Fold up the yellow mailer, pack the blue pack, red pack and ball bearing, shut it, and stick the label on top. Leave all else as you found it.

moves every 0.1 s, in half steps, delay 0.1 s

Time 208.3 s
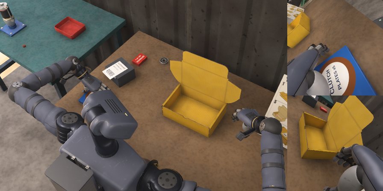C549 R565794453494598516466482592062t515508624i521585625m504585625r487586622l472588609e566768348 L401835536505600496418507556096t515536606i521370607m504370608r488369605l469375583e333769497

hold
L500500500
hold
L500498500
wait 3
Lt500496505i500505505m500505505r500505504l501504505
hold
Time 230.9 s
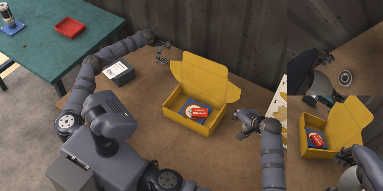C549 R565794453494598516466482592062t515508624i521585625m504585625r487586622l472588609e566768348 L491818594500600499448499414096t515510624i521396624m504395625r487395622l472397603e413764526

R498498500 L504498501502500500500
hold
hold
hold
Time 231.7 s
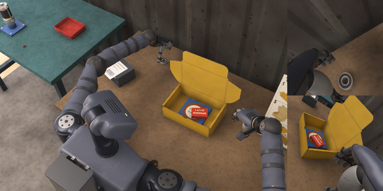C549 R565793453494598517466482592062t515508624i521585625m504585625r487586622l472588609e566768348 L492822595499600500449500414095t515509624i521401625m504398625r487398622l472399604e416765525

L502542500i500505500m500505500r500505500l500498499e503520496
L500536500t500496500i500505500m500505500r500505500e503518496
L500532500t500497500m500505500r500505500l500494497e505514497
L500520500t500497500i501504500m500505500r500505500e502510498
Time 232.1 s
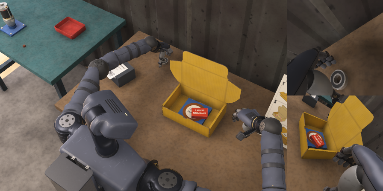C549 R565794453494598516466482592062t515508624i521585625m504585625r487586622l472588609e566768348 L492831595499600500449500414082t515503625i520408625m504404625r487404622l472398604e418770524

Re502496500 Lt500496500i501505500m500505500r500505500
L500500500m500505500r500505500
Lt500497500i500505500m500505500r500505500
Lt500497500i500505500m500505500r500505500
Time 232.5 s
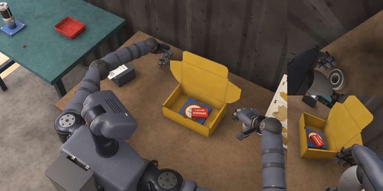C549 R565793453494598517466482592062t515508624i521585625m504585625r487586622l472588609e566768348 L492833595499600500449500414072t515499625i521413625m504410625r487410622l472395602e419771524

Li500505500m500505500r500505500
Lt500497500i500505500m500505500r500505500
Lt500497500i500505500m500505500r500505500
Li500505500m500505500r500505500
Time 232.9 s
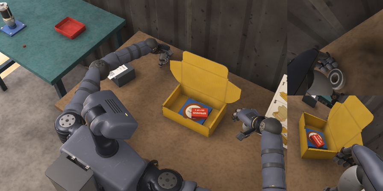C549 R565794453494598516466482592062t515508624i521585625m504585625r487586622l472588609e566768348 L492833596499600500449500414063t515496625i521419625m504416625r487416622l472395602e419771524

Lt500497500i500505500m500505500r500505500
Lt500497500i500505500m500505500r500505500
Li500505500m500505500r500505500
Lt500497500i500505500m500505500r500505500
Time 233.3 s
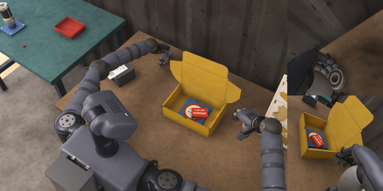C549 R565794453494598516466482592062t515508624i521585625m504585625r487586622l472588609e566768348 L492833596499600500449500414054t515493625i521425625m504422625r488422622l472395602e419771524

Lt500497500i500505500m500505500r500505500
Lt500497500i500506500m500505500r500505500
Lt500496500i500506500m500505500r500505500
Li500506500m500505500r500505500
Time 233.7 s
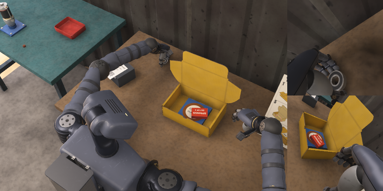C549 R565794453494598516466482592062t515508624i521585625m504585625r487586622l472588609e566768348 L492833596499600500449500414045t515490625i521431626m504428625r488428622l472395602e419771524

Lt500496500i500506500m500505500r500505500
Lt500501500i500501500m500505500r500505500
L500488498t500493499i499504498m500501499r500506500l500501500
L500466498t500484498i499507497m500502498
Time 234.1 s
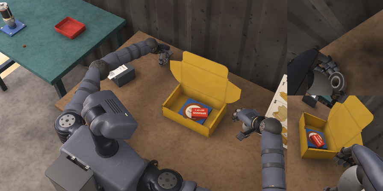C549 R565794453494598516466482592062t515508624i521585625m504585625r487586622l472588609e566768348 L492833595499600500449500414041t515490625i521435626m504432626r488434622l472395602e419771524

L498446498t501477496i499510497m500503498l500502501
L497434493m500505498l500502501
L490440474500502500500t501479497i500513497m500508498r500503500l500502501
L480460442t501481497i500514496r500503499l500502501
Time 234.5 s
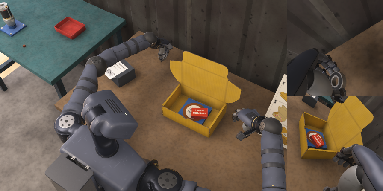C549 R565794453494598516466482592062t515508624i521585625m504585625r487586622l472588609e566768348 L492821594500600500449500414038t515485624i521434626m504431625r488438622l472401605e416766525

L470480414500502500500l500502501
L469486399t501480497r500503499l500502501
L470488393498502500500e427472498
L476488390
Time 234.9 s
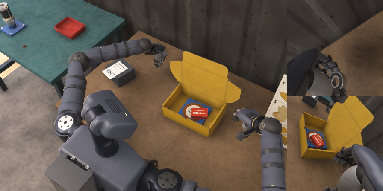C549 R565794453494598516466482592062t515508624i521585625m504585625r487586622l472588609e566768348 L486816575500600501448501415037t516486624i522435625m504432625r488440621l472404607e399759527

L483486389498502502500
L491486391498504502500
L501484391
L513484391e511478498
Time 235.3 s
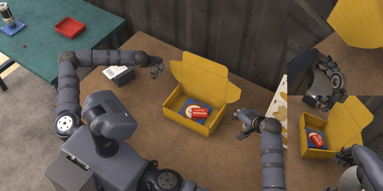C549 R565794453494598516466482592062t515508624i521585625m504585625r487586622l472588609e566768348 L482813551500600501446501416037t516486624i522435625m504432625r488440621l472405607e388755526

L527484391498502500500e531476499
L542484398500504500500e555480499
L557486406500504502500t499479497l500501500e573482499
L571488417e592482494
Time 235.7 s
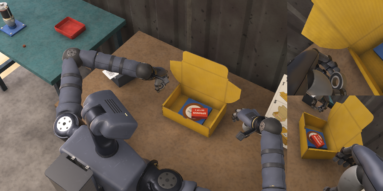C549 R565794453494598516466482592062t515508624i521585625m504585625r487586622l472588609e566768348 L489810528500600501445501417037t516486624i522435625m504432625r488440621l472405607e394751525

L584492427e601486489
L594496439498502500500i499512497l500507502e607492482
L592504451
L569526467500502500500
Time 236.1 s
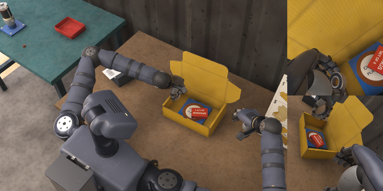C549 R565794453494598517466482592062t515508624i521585625m504585625r487586622l472588609e566768348 L508808512500600500444500417037t515486625i521436626m504432625r488440621l472409608e416748523

L542548483
L519560495t501479496i499512496l501502500
L504560499e512528500
L498548500
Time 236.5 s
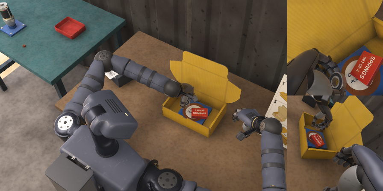C549 R565794453494598516466482592062t515508624i521585625m504585625r487586622l472588609e566768348 L516819509499600500443500418037t515486625i521436626m504432625r487440621l472414609e428753520

L498534500l500501500
L498526500
L500522500
L500512500
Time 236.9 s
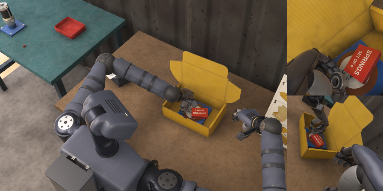C549 R565794453494598517466482592062t515508624i521585625m504585625r487586622l472588609e566768348 L516827509500600500443500418037t515486624i521436626m504432625r487440621l472415609e429758520

Lr500501500l500501500
hold
hold
Lt499486498i500508498m501504499
Lt500497500i500502500m500501500r500501500
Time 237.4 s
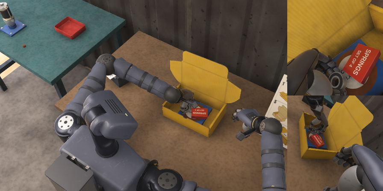C549 R565794453494598517466482592062t515508624i521585625m504585625r487586622l472588609e566768348 L516828509500600500443500418037t516487624i521436626m504432625r487440622l472416609e430758520

Lt500501500i500499500m500499500r500499500l500498500
Lt500502500i500497500m500498500r500497500l500497500
Lt500503500i500496500m500496500r500496500l500495500
Lt500504500i500493500m500493500r500493500l500495499
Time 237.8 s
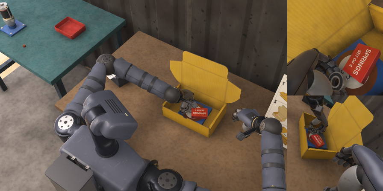C549 R565794453494598517466482592062t515508624i521585625m504585625r487586622l472588609e566768348 L516828509500600500443500418042t516489624i521434626m504431625r487438622l472414609e430758520

Lt500511500i499476499m500484500r500479500l500490497
Lt500511500i499470498m500482500r500479501l500489496
Lt499506500i499471497l500493497
Lt499499500i500490499r500489499l501500500
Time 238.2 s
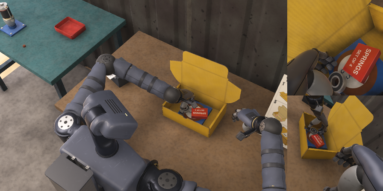C549 R565794453494598517466482592062t515508624i521585625m504585625r487586622l472588609e566768348 L516828509500600500443500418073t516500625i521409625m504414625r487418622l472402606e430759520

L500496500t500496500i500503501m500496500l500503501
L500488500t500497500i501508502l500503501
L500472500i500506501m500499500l500504501
L500450500l500503501
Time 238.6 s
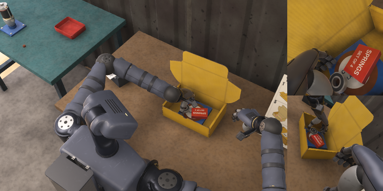C549 R565794453494598516466482592062t515508624i521585625m504585625r487586622l472588609e566768348 L516826509500600500443500418073t515497625i521408625m504409625r487410621l472406607e429758520

L494432501500504500500m500501500l500501501e484458499
L473420501502512498500i500501500e456452507
L448420507505522495500e422458515
L423430521507532493500e385470521
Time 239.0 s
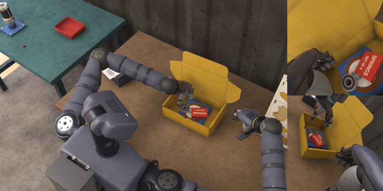C549 R565794453494598517466482592062t515508624i521585625m504585625r487586622l472588609e566768348 L512811509501600502438502422072t515497625i521410625m504410625r487410621l472407608e424750521

L410442537507540493500e359486518
L412450554506544491500e348504508
L421454568506546491500
L431460581506546491500
